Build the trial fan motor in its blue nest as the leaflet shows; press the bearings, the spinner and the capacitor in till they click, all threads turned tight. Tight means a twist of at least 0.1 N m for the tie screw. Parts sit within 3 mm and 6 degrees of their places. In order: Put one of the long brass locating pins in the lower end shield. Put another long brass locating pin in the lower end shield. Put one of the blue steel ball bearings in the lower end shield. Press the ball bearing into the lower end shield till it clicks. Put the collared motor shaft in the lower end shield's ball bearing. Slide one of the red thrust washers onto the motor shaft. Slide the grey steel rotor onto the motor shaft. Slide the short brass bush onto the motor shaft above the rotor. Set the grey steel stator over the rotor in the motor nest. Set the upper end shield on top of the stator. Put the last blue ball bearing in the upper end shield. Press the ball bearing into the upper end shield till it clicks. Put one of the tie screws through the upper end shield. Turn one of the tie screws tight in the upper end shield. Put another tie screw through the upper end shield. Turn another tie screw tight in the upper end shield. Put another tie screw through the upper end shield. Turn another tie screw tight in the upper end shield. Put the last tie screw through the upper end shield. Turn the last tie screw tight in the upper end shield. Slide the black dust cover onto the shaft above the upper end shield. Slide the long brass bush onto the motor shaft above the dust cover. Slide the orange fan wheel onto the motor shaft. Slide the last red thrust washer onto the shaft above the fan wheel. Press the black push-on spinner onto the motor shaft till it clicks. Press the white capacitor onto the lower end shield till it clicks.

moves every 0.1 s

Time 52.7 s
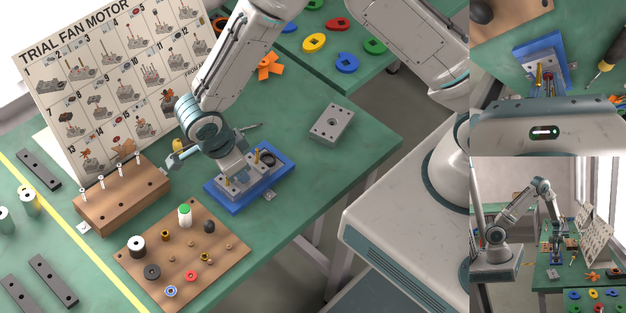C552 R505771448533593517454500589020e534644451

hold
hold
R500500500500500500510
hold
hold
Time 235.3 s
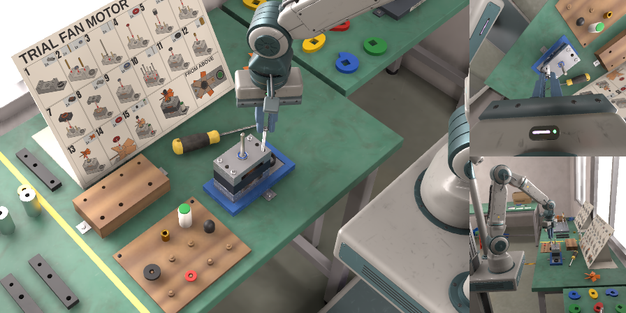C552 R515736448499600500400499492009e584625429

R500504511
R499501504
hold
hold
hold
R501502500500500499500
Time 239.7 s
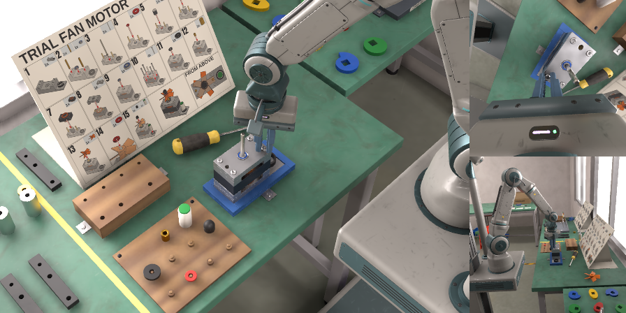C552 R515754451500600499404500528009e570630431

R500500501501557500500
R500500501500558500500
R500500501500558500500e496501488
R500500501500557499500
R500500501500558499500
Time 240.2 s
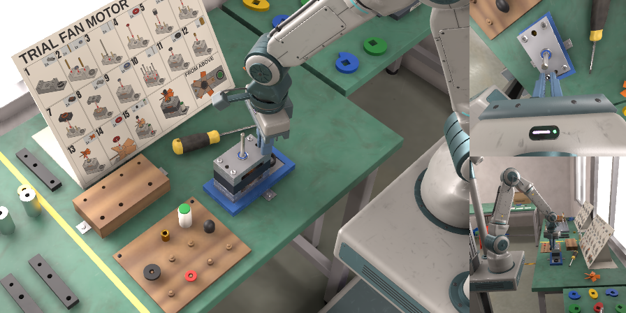C552 R515754451500600499479500598009e568630426

R500500501500558499500
R500500501500558500500
R500500501500558500500
R500500501500558499500e494504484
R500500501500558499500
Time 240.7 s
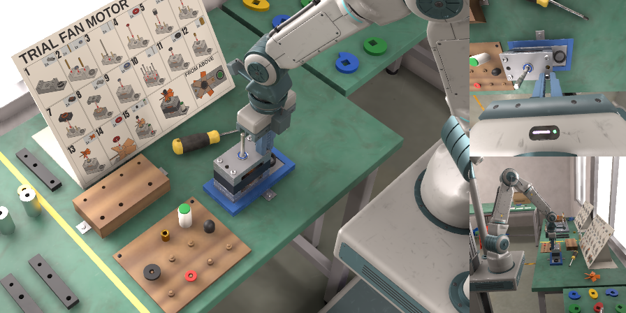C552 R515754451500600499578501563009e566631419

R500500501500558500500
R500500502500557500500
R500501502500557499500e492506480
R500501502501558499500
R500501502501558499500
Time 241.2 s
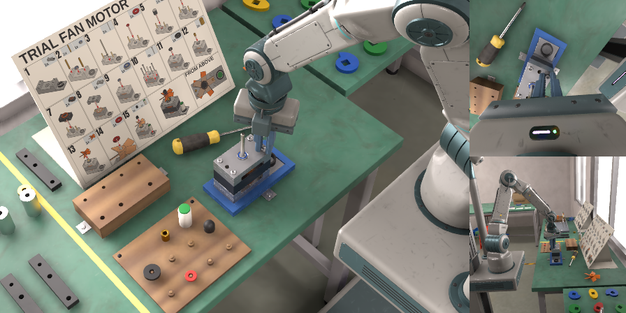C552 R515754451499600499592500461009e563634410

R501501502500558499500
R501501501500558499500
R501501501501558499500e488514472
R501501501501554499500
R501501501500534499500
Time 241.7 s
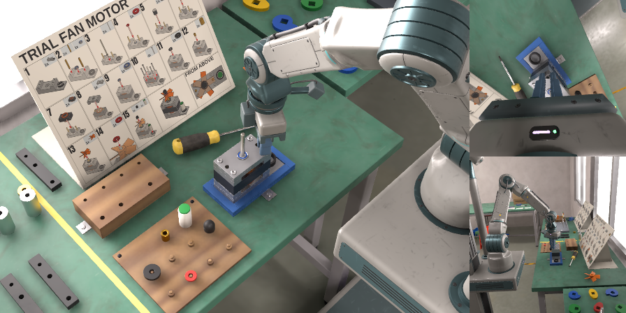C552 R515754451499600499509500400009e557639398

hold
hold
hold
R501500501501477500510
R501499501501454500500
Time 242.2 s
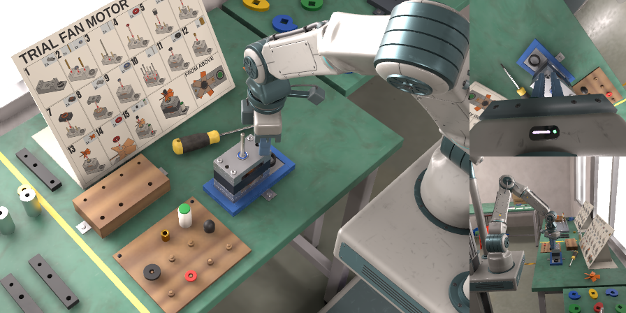C552 R515754451499600500512500401020e558639398

R500499501500445500500
R500499500500445500500
R500500500500445500500
R500500500500445501500e507493518
R500499500500445501500
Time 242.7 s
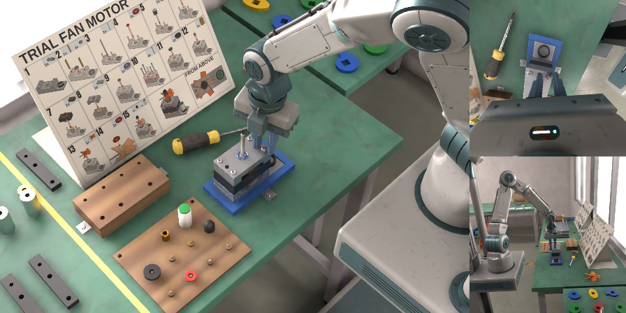C552 R515754451499600500591501460019e563633410

R500499500500446500500
R500500500500446500500
R500500500500445500500
R500500500500445500500
R500500500500446500500
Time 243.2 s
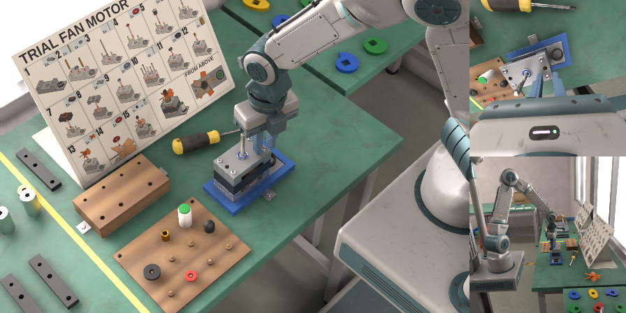C552 R515754451500600500581500558019e566631419

R500500500500446500500
R501499500500445501500e504498509
R500499500500445501500
R500500500500445500500
R500500500500446500500
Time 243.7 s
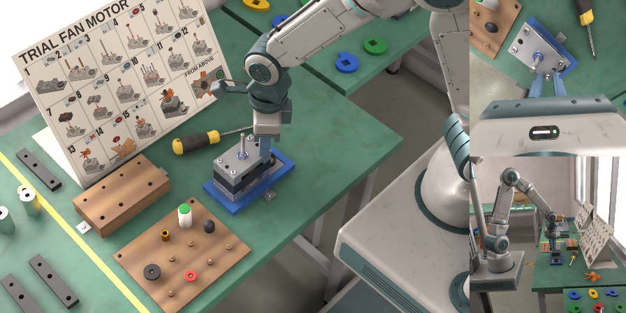C552 R515754451499600500492500600019e568630425

R500500500500446500500
R501500500500445500500
R500500500500445500500
R500500500500445501500
R500500500500445501500e503500506
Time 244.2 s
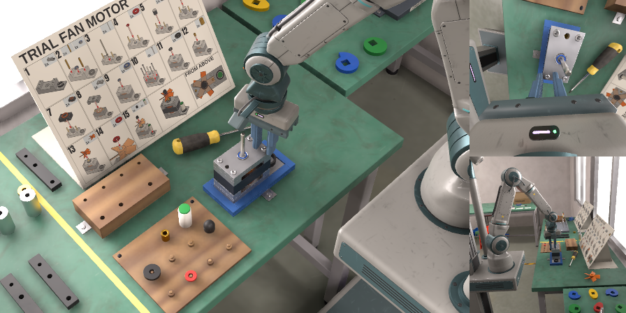C552 R515754451500600500410500544019e570629431

R500500500500446500500
R500499500500453500480
R500499501500492500500
R501500500500535500500
R500500500500555500500
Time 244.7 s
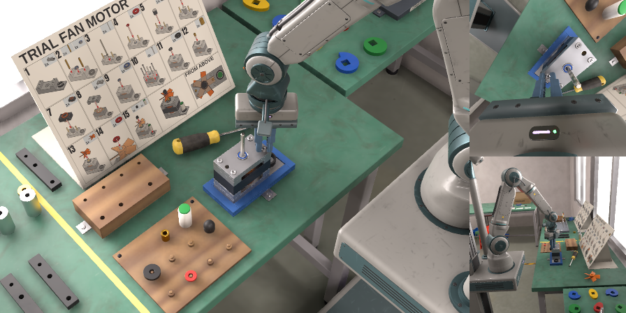C552 R515754451500600500401500511009e570629432

R500500500500559500500
R500500500500558500500e496501488
R500500500500558499500
R500500500500558499500
R500500501500558500500
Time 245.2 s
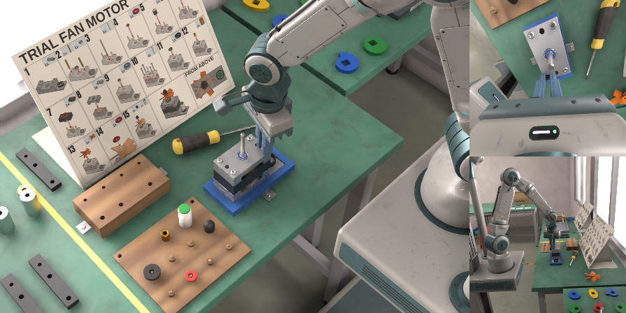C552 R515754451500600500464500593009e569630427

R499500501500558500500
R499500501500558500500
R499500501500558500500e495503486
R499500501500558500500
R500501501500558500500
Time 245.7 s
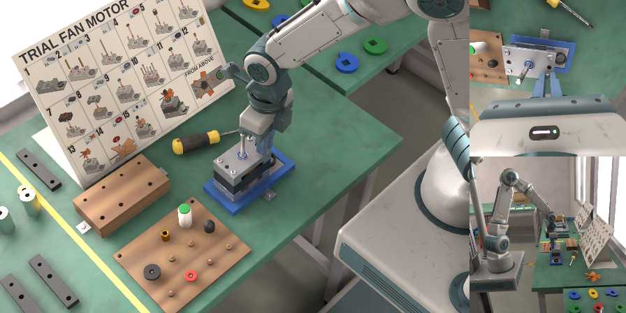C552 R515754451500600500566500575009e567631420

R500501501500558500500
R500501502500558499500
R500501502500558499500e492506481
R500501502500558499500
R500501502501558499500
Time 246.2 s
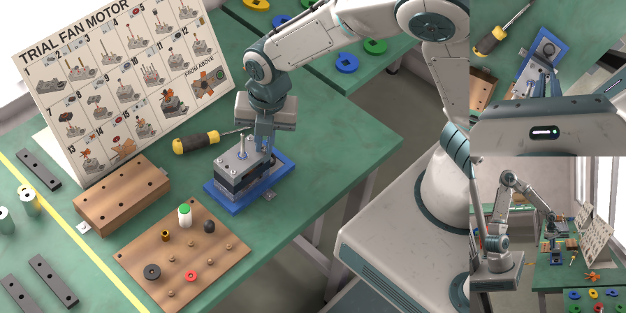C552 R515754451500600499597500475009e563633412

R501501502501558499500
R501501502501558499500e490510476
R501501502500558499500
R501501501500558499500
R501501501501558499500
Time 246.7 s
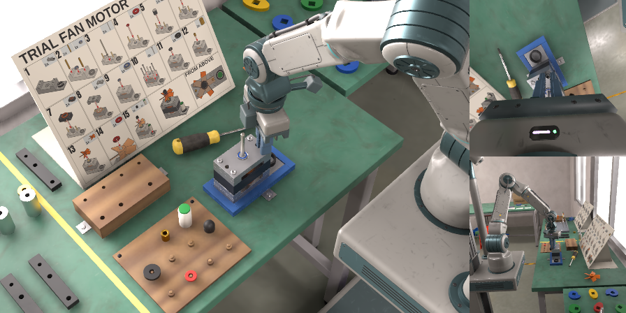C552 R515754451499600499523499403009e559638400

R501501501501558499500e486519470
R501501501500558499500
R501501501500554499500
R501501501500534499500
R501501501501512499500
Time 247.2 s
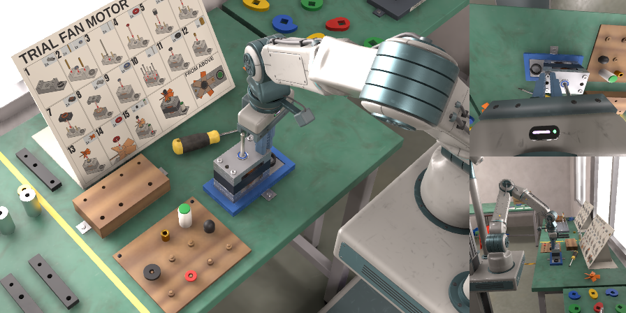C552 R515754451499600499434499425009e553647388

hold
hold
R501501501500476500510
R501501501500453500500
R501501501500444500500
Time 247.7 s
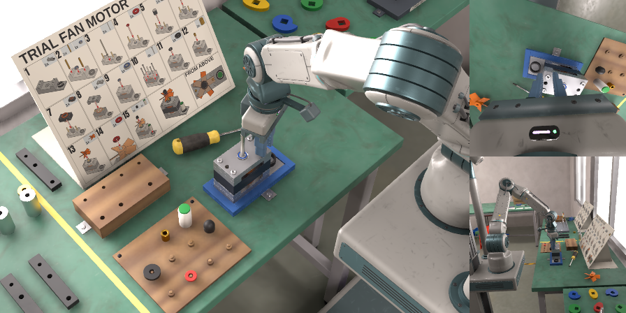C552 R515754451500600500462499407019e554644392

R500500499500443501500
R500500499500443501500e511486523
R500499500500443500500
R500499500500443500500
R500499501500444501500
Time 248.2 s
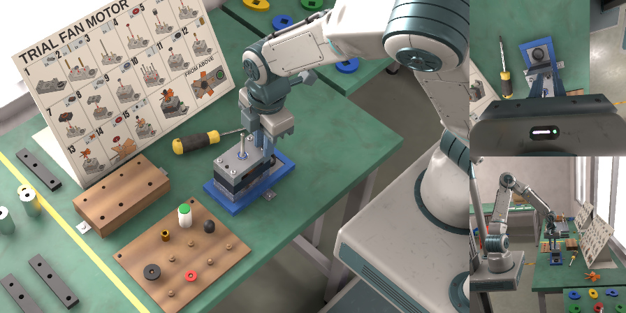C552 R515754451500600500564500423019e560636405

R501500501500444501500
R500500500500446500500
R500500500500459500500
R500499500500474500500
R500500500500480500500
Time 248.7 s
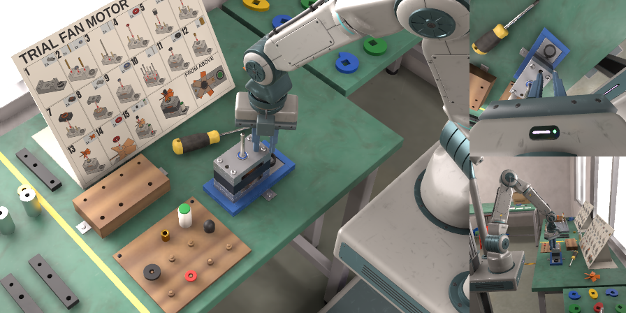C552 R515754451500600500600500496019e564632414

R500500500500481500500
R500500500500482500500
R500500500500479500500
R500500500500466500500e502498507
R500500500500452500500
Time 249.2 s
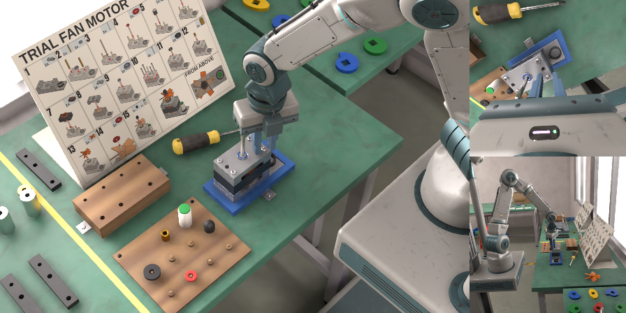C552 R515754451500600500592500540019e565631418

R501500500499445500500
R500499500499443501500
R500499500500443501500
R500500500501444501500e503499508
R500500500500444500500
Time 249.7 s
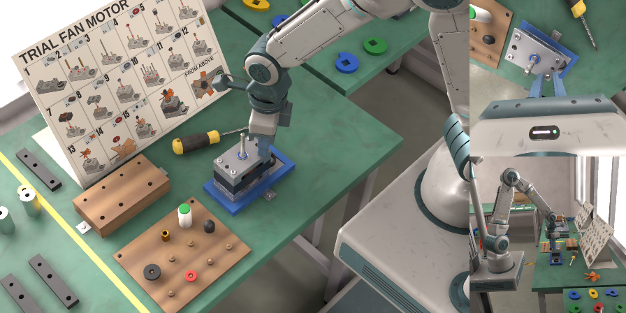C552 R515754451499600500510500599019e568630424

R500500500500443500500
R500500501500443500500
R501500500500444500500
R500500500500444501500
R500500500500443501500
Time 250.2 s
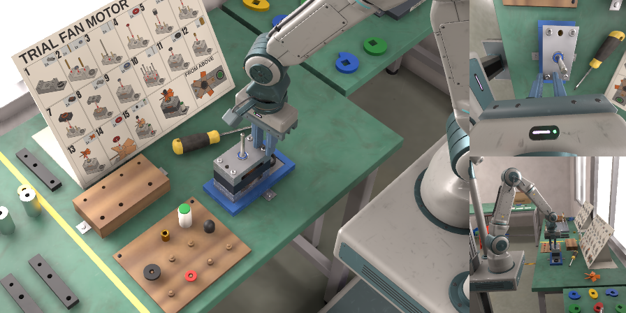C552 R515754451500600500418500557019e569629430

R500499500500443500500e502500506
R500499500500451500481
R500500500500491500500
R501500500500535500500
R500500500500555500500
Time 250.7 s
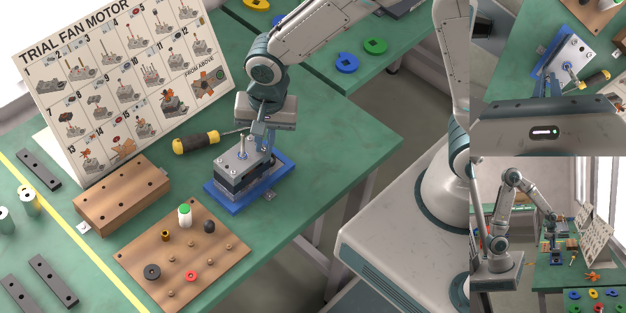C552 R515754451500600500403500523009e570629432

R500500500500558500500
R500500500500559500500
R500501500500556499500e495501488
R500500501500542499500
R500500501500527500500
